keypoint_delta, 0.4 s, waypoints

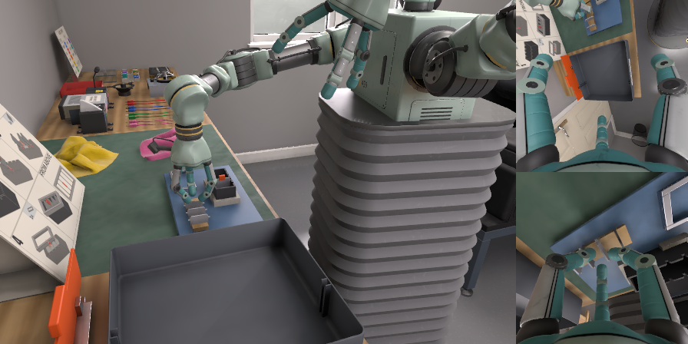R -151 446 794, 0 100 0, 66 0 75, 22, tips 0 -19 147, 17 10 147, -16 9 146. L 101 118 614, -42 90 11, 78 30 54, 142, tips 0 82 147, 71 -41 147, -71 -41 147. Base. Camera 513, 0 44 90, 100 -1 0

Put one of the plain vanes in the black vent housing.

R500505500502500503496500496t500500499i500500499m500500500 L500500500 B500500500
